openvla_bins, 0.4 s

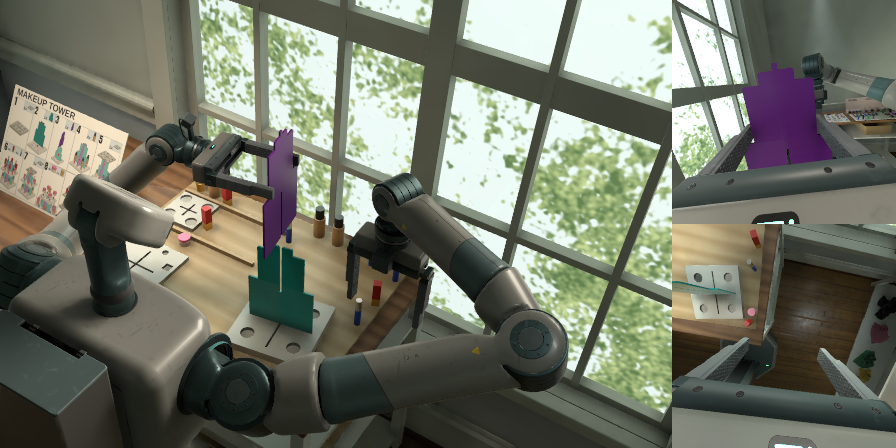R 91 154 1457, -5 77 64, 86 36 -36, 128. L -109 -97 1531, 93 26 -25, -36 58 -73, 111. Base. Camera 1372, 5 -77 -64

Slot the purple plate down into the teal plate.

128 128 128 128 128 128 255 125 139 138 128 128 128 199 128 128 128
